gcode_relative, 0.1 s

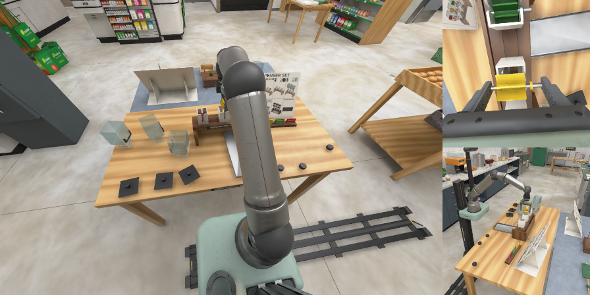R 661 13 247, 0 0 -100, -100 0 0, 83. Base. Camera 6 138 741, 59 -10 -80, -16 -99 0

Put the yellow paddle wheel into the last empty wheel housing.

G91 G1 X0.7 Y0.6 Z-0.4 A-0.2 B0.3 C0.0 S73.2
